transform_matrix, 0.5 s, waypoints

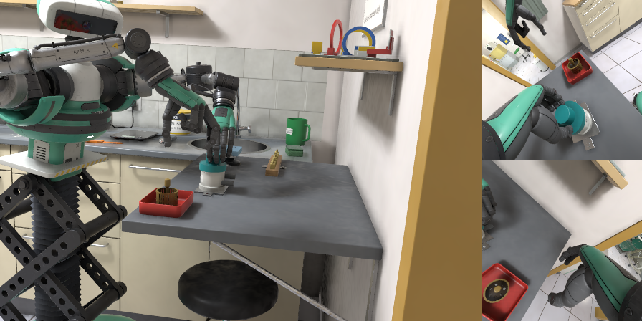R 534 -285 180, 0 1 -100, 97 26 1, 70, tips 15 4 124, 24 89 126, 6 89 125, -10 40 66, -22 39 59. L 498 -12 97, 0 1 -100, -23 97 1, 44, tips 16 -17 124, 21 -76 125, 4 -76 126, -12 -77 122, -28 -78 109. Base. Camera 893 -1155 348, -26 94 -21, 96 28 6
right matrix: -0.256 0.967 0.004 0.534 0.967 0.256 0.011 -0.285 0.009 0.007 -1.000 0.180; gripper: 0.070; thumb: 0.015 0.004 0.124; index: 0.024 0.089 0.126; middle: 0.006 0.089 0.125; ring: -0.010 0.040 0.066; little: -0.022 0.039 0.059
left matrix: -0.973 -0.231 -0.003 0.498 -0.231 0.973 0.006 -0.012 0.002 0.007 -1.000 0.097; gripper: 0.044; thumb: 0.016 -0.017 0.124; index: 0.021 -0.076 0.125; middle: 0.004 -0.076 0.126; ring: -0.012 -0.077 0.122; little: -0.028 -0.078 0.109
base: 0.000 0.000 0.000

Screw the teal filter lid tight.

right thumb: 0.015 0.005 0.124; little: -0.021 0.039 0.058
left matrix: -0.413 -0.911 -0.003 0.497 -0.911 0.413 -0.001 -0.015 0.002 0.002 -1.000 0.098; middle: 0.004 -0.077 0.126; little: -0.028 -0.079 0.109
